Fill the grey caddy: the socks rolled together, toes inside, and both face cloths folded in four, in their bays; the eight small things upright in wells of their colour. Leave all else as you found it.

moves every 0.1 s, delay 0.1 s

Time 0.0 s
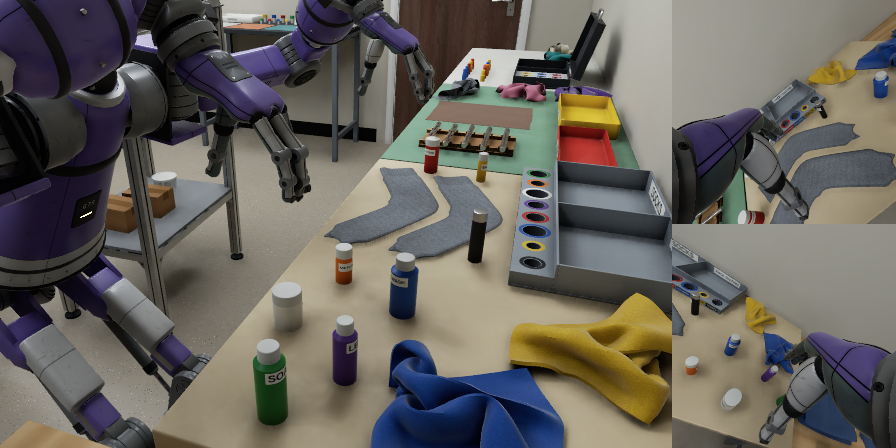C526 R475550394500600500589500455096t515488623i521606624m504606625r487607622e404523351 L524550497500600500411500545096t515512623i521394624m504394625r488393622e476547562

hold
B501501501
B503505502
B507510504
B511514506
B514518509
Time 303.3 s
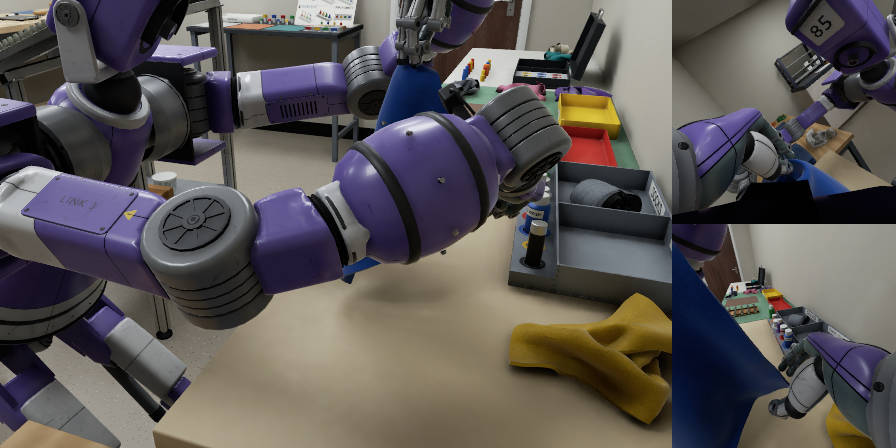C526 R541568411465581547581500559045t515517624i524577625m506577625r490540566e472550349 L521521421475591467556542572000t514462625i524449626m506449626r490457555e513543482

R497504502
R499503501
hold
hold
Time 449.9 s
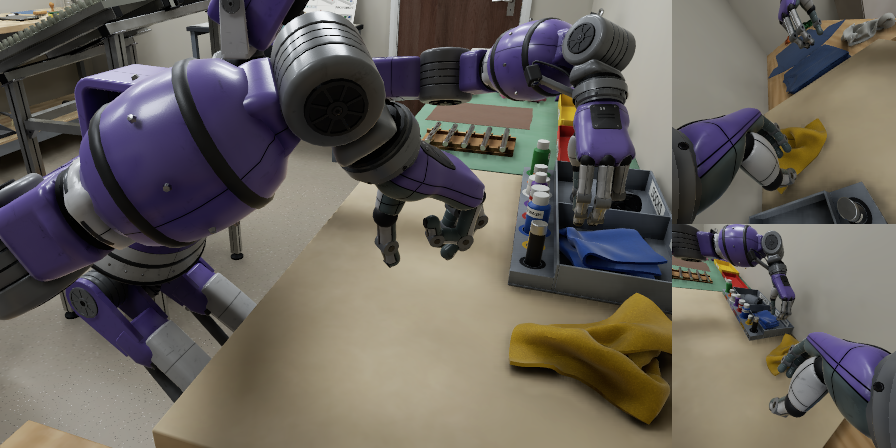C526 R518557365497597524594495532041t515519625i524574625m506574625r490540566e433547349 L578570411504600495519504598024t515473623i523433625m506434625r490460566e547544497

R493499479504504500500 L476509471501502502500
R492499479504504501500 L476511471501502502500
R492500479505503501500 L477513472501502502500
R493499479505503500500 L480519474501502501500
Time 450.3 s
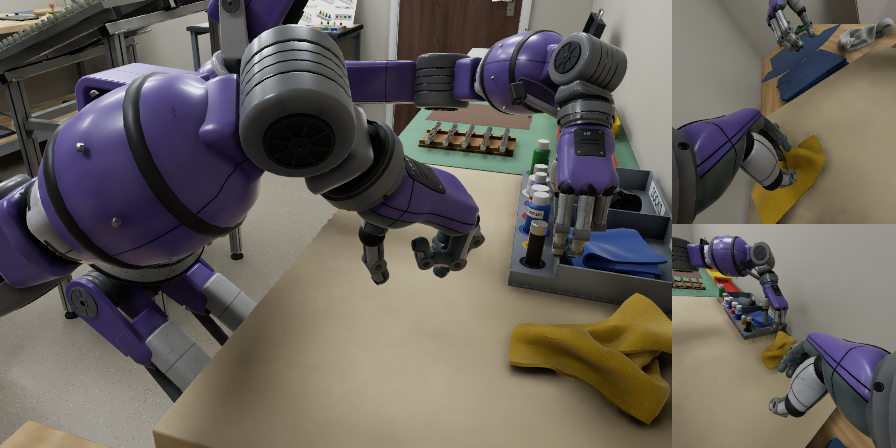C526 R514557355498595532596493526041t515519625i524574625m506574625r490540566e430547349 L566575397500600497522503597027t515475624i523432625m506432625r490460566e543545485

R493499480505504500500 L484525477e493503483
R493499481504504501500 L488529483500501501500e495502490
R494500482504503501500 L493529489e497506493
R495500485503502500500 L495526492
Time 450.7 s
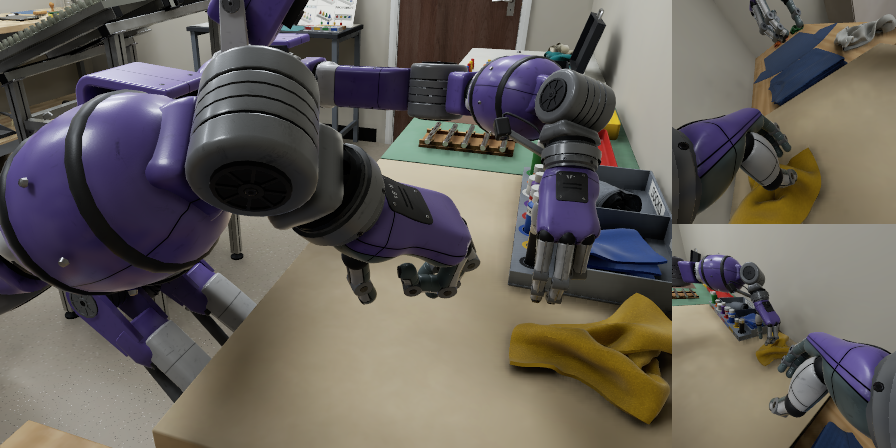C526 R511557348499592539597492521041t515519625i524574625m506574625r490540566e429548349 L560584389499600498524502597027t515475624i523432625m506432625r490460566e540546480

R496500489502502500500 L497521494
R497499493502501501500 L498514496
R498499495 L498509497
R500500497500501500500 L500504499
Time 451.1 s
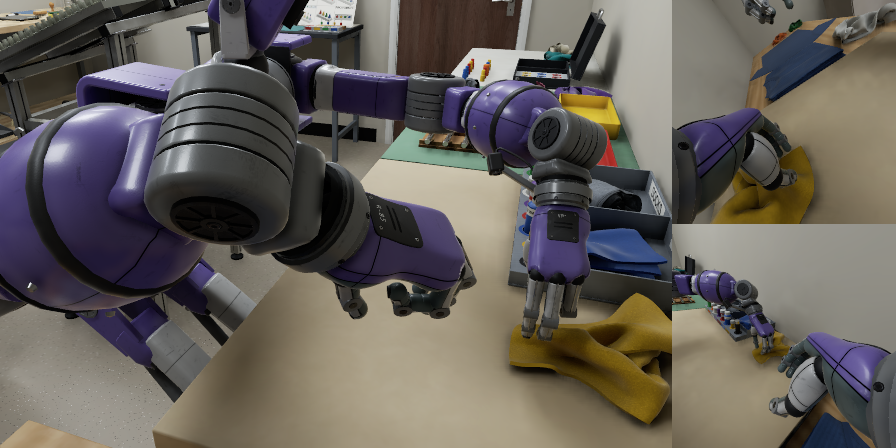C526 R509556343500590543598491518041t515519625i524574625m506574625r490540566e430548349 L558594386499600498524503597027t515475624i523432625m506432625r490460566e539550478

R500500499
R500500500500500500500 L500500500
R500500500
hold
L500501500
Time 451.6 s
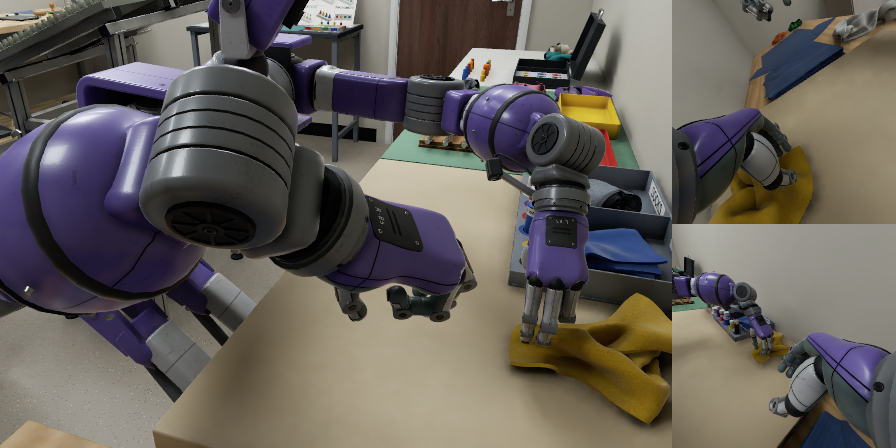C526 R509556342500590543598491518041t515519625i524574625m506574625r490540566e430548349 L558595386499600498524503597027t515475624i523432625m506432625r490460566e539551477

L500503500
L500505500
L500506500
L500507500
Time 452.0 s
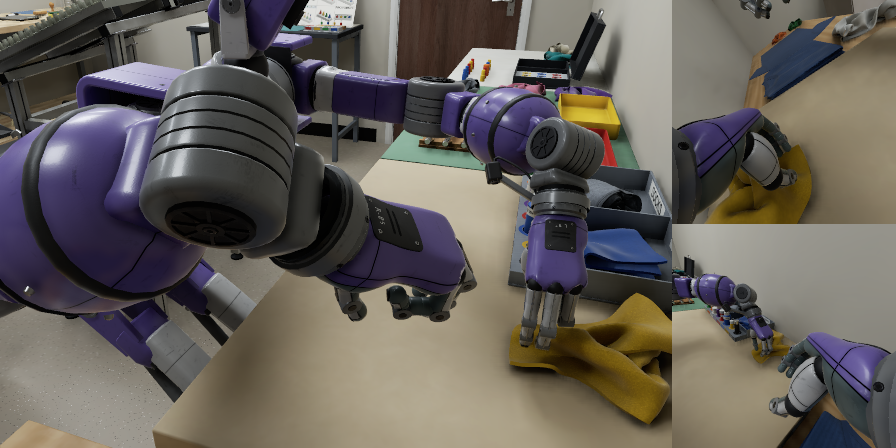C526 R509556342500590543598491518041t515519625i524574625m506574625r490540566e430548349 L558597386499600498524503597027t515475624i523432625m506432625r490460566e539552477

L500508500
L500508499500499500500
L499507499
L499504500
